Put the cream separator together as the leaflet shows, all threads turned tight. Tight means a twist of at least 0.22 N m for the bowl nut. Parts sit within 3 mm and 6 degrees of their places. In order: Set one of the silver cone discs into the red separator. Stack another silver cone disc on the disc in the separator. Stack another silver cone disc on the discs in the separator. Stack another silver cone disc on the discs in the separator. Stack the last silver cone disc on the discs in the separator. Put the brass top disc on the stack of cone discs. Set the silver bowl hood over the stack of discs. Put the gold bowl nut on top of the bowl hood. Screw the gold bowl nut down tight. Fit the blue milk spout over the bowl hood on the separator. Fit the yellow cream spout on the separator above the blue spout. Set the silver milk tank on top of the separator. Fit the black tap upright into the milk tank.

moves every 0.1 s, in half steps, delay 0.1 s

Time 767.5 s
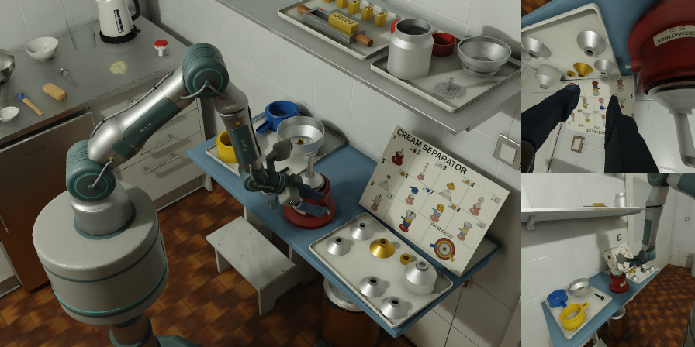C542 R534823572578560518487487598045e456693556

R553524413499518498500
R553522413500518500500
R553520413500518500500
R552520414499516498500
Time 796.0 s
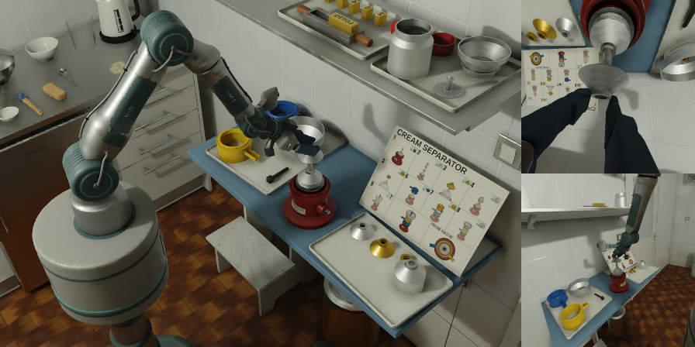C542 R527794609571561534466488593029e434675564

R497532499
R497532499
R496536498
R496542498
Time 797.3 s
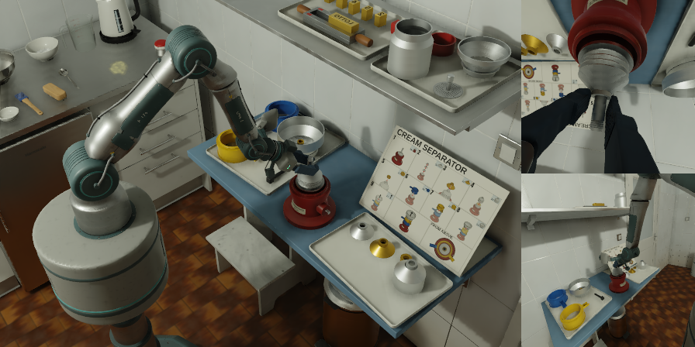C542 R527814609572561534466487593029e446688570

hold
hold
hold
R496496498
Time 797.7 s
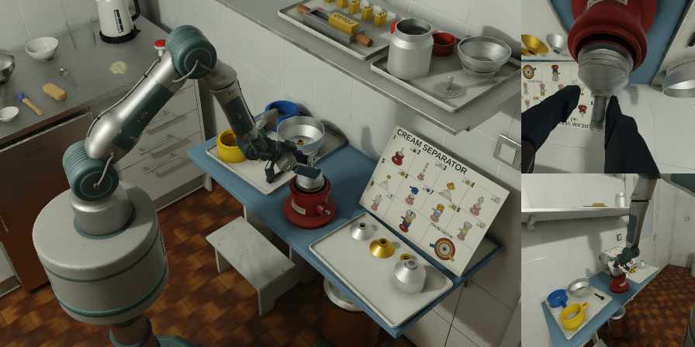C542 R527815609571561534466487593045e446688570

R484486496
R469478490
R458476471498496501500
R461484453495488503500
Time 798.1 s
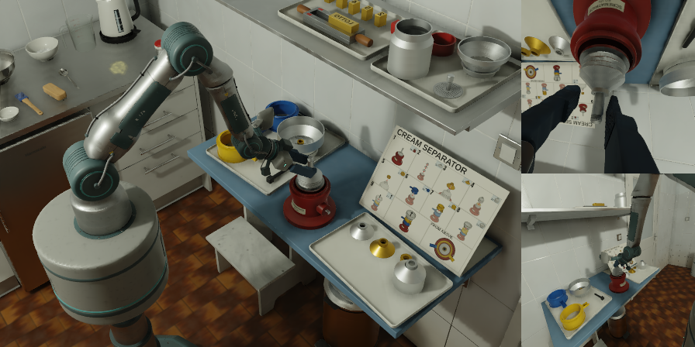C542 R522812607571561534466488593045e444686570

R504506447494480506500
R549532450492472507500
R572544453492468507500
R572544453495468508500
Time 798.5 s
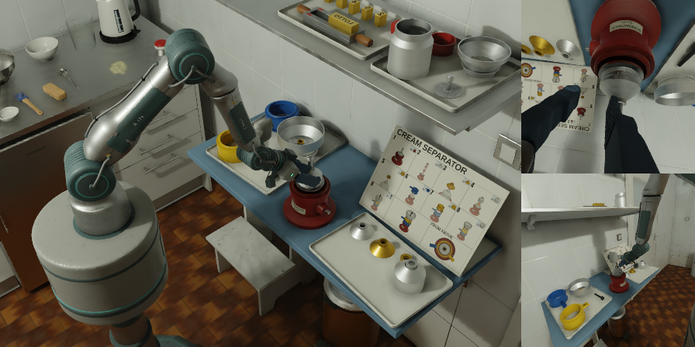C542 R526816597562566542451491586045e448685560

R568540453499470505500
R565538453499468503500
R566538454501468502500
R567540456503468501500
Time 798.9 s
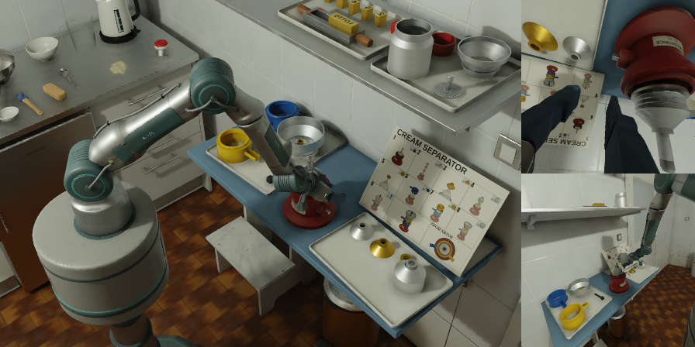C542 R542825586548568555432490573045e461698547

R567542456505468497500
R563544458507468496500
R551552472510468497500
R534558487510470494500
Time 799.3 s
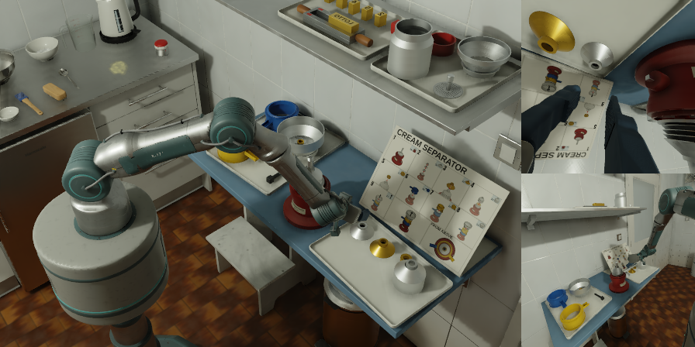C542 R558835576534565568416488553045e472718535

R515548498509476495500
R501528506504486495500
R497510506502494496500
hold
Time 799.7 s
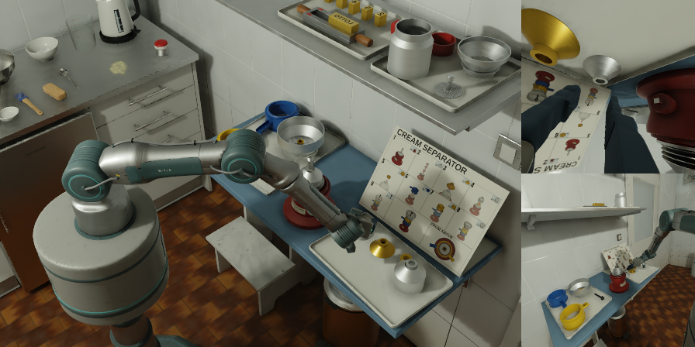C542 R561845576524561576409488539045e477739530

R497498499
hold
R499500503
R503510512
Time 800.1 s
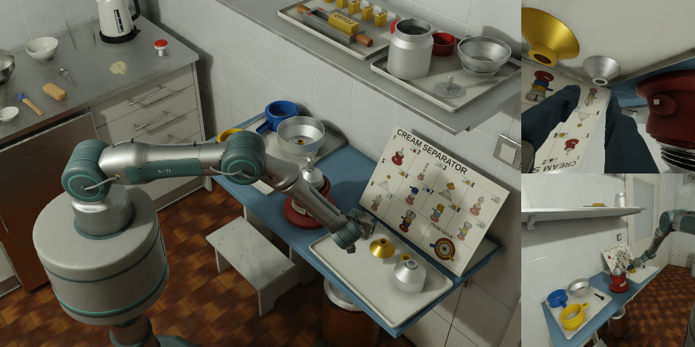C542 R561845575524560576408488538045e477740530

R508522521500502500500
R511530526
R510532524
R507524517
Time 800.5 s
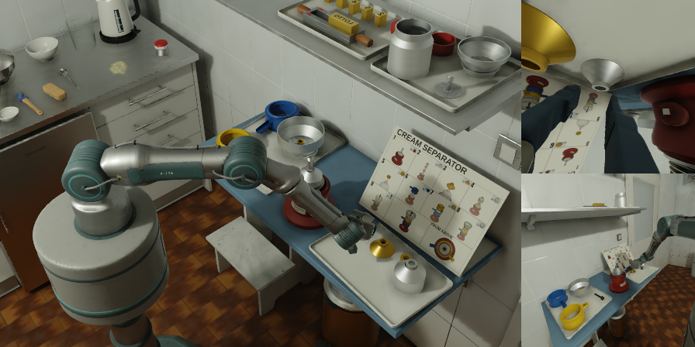C542 R564851580524560576409488539045e478746532

R504516507
R499506503
hold
hold
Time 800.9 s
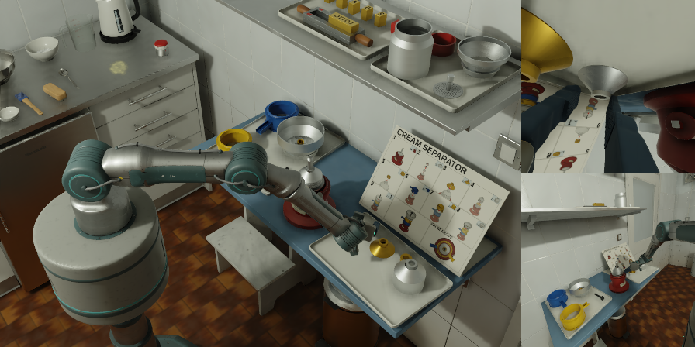C542 R565854581525560576409488539045e478752534

R496496500500500500476
hold
hold
hold
hold
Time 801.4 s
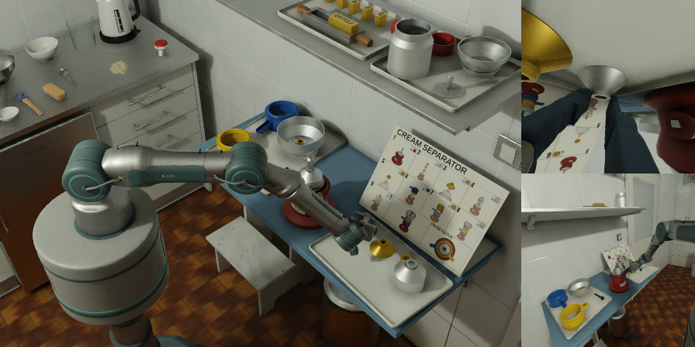C542 R565854581524560576409488539028e478752534

hold
hold
R498496501499500498504
hold
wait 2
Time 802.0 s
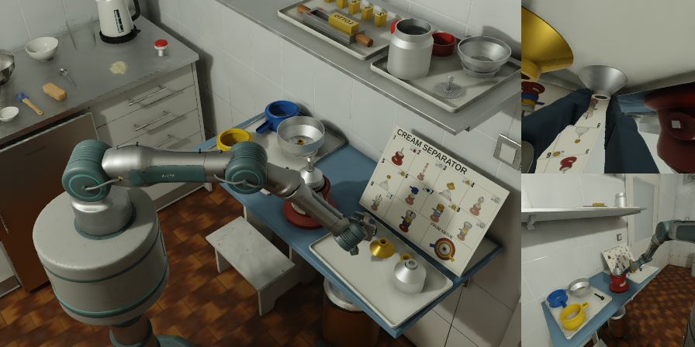C542 R565854581525560576409488539028e478752534

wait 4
R495496503
hold
hold
hold
R497474499498506501500
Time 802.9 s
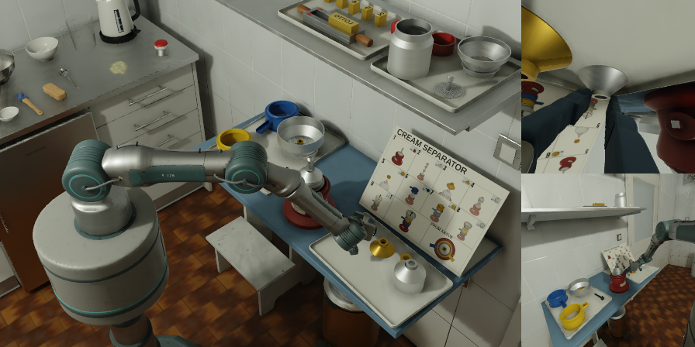C542 R565854582525560576409488539028e478752534

R498450501495514503500
R493420504492520502500
R485404511490526503500
R477394516492528502500
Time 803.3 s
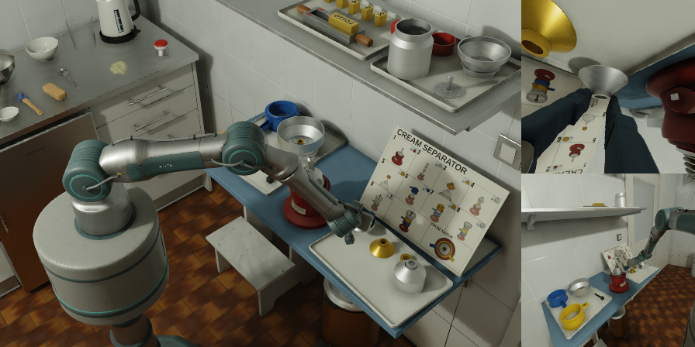C542 R565842582533563570415488551028e477737536

R470396520494528501500
R468398521494528501500
R467398522497528502500
R464400526498528501500
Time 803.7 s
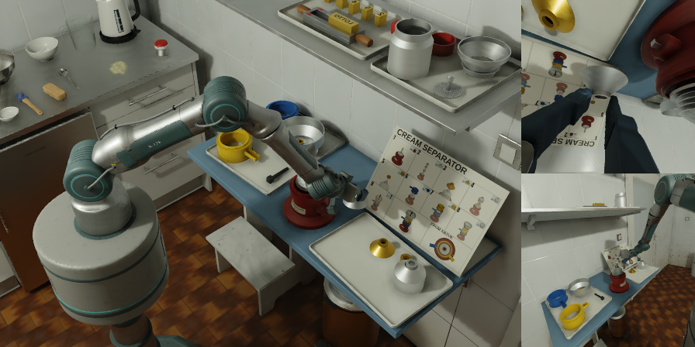C542 R559820586547567558428490569028e467708543

R459402529499528498500
R451408536500528496500
R444420540502528496500
R435442547504526495500
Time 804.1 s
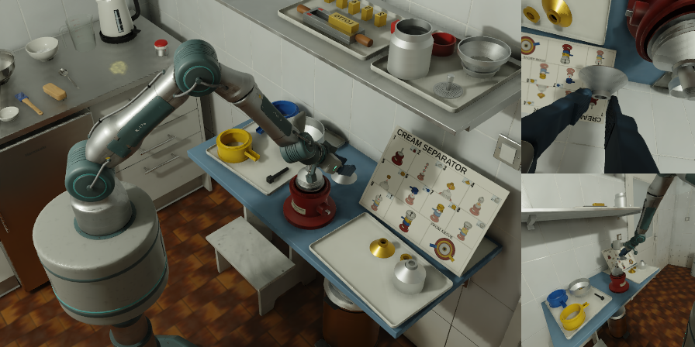C542 R549800593559566546445491583028e452687550

R430460550506522494500
R425480551506520494500
R426494548506520494500
R442502536506516494500
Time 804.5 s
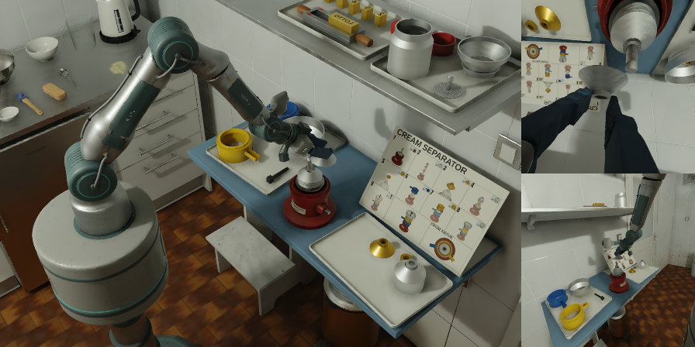C542 R533793604568562538460489591028e439676558

R463502524504510495500
R483500510
R494498501
R496496498501500502500
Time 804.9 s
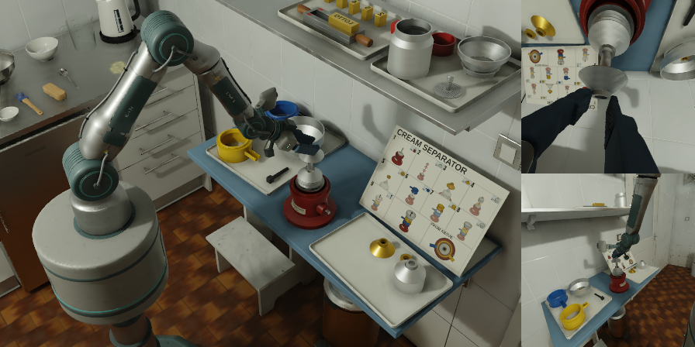C542 R527794609572560535465488593028e435675564

hold
hold
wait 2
R499498498
R499500498
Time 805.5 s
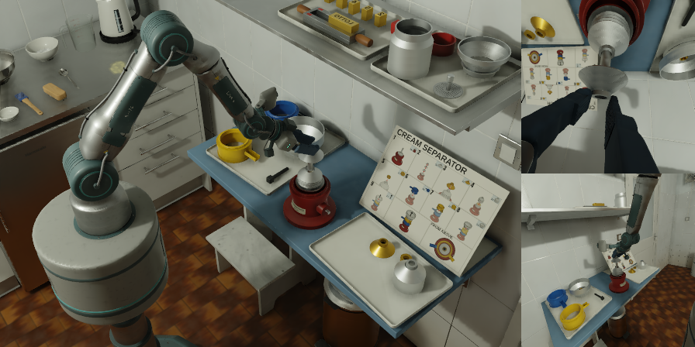C542 R527794609572560535465487593028e434675564

hold
hold
hold
R496508498501500497500
R494522497
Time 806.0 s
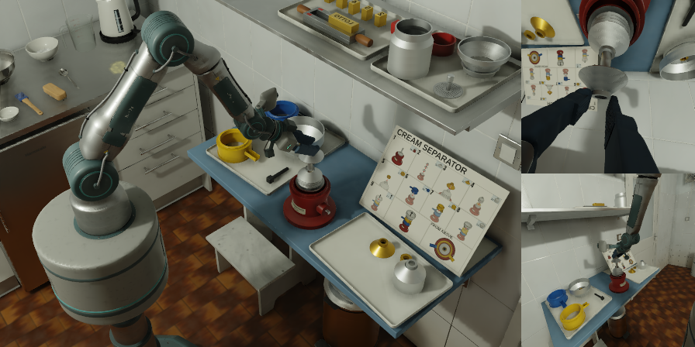C542 R527794609572560535465487593028e435675564

R494530497
R496530498
R497532499
R497536499
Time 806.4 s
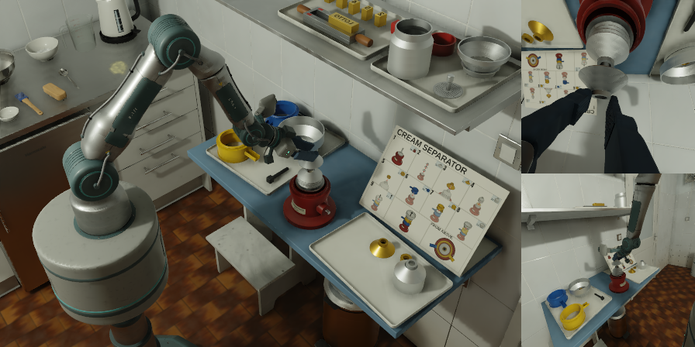C542 R526801609572559535465488593028e439679566

R497540499
R496540498
R496530498
R497516499
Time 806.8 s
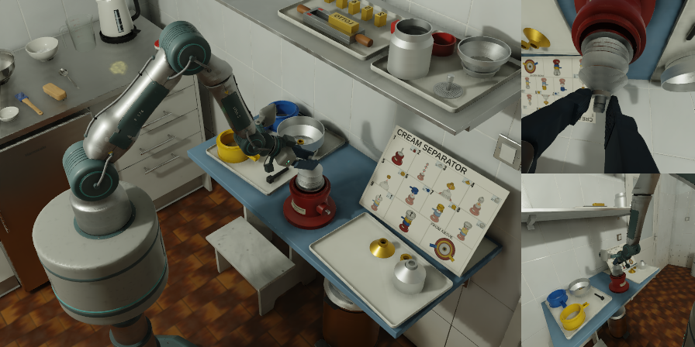C542 R526810609572559535465487593028e444685569

hold
hold
R499498498500500500517
hold
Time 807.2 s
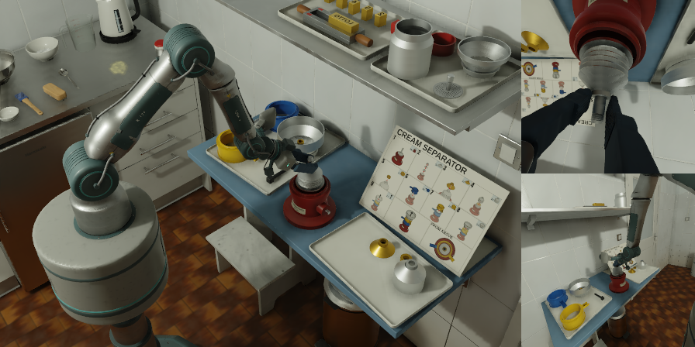C542 R526812609572559535465487593028e445687570

hold
hold
R495496499
R484486496
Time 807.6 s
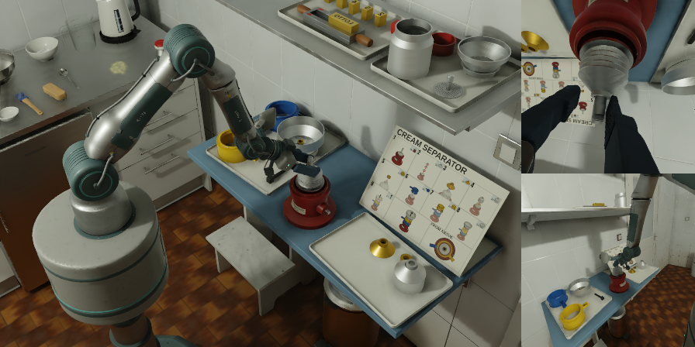C542 R526812609572559535465487593045e446687569

R471474489
R458468469500504500500
R463466450500506500500
R508474439500510500500
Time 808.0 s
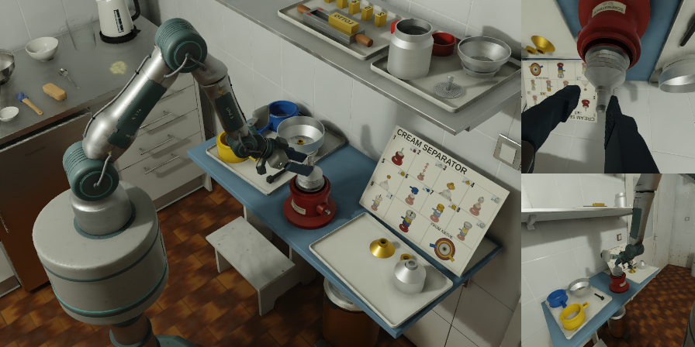C542 R519807604573559534467487593045e441682568

R560484439500514500500
R586490440500516500500
R587490442500516500500
R582492442500516500500
